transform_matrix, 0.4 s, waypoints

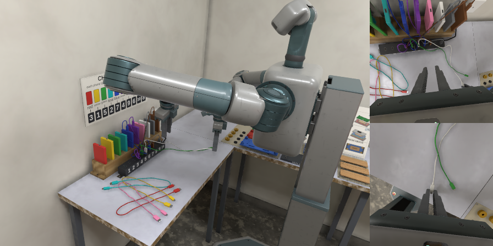R 373 -177 51, 0 6 -100, 32 -95 -6, 12. L 549 45 185, 17 -26 -95, -2 -97 26, 26. Base. Camera -51 961 733, 44 -80 -41, -86 -50 6
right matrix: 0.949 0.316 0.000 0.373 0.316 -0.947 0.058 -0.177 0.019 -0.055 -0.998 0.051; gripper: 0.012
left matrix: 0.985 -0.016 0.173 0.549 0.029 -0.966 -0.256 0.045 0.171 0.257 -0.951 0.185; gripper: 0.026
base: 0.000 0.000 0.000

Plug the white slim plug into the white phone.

right matrix: 0.718 0.696 0.006 0.458 0.612 -0.636 0.469 -0.134 0.331 -0.333 -0.883 0.106; gripper: 0.000
left matrix: 0.998 -0.008 0.061 0.522 0.021 -0.887 -0.461 0.006 0.058 0.461 -0.885 0.200
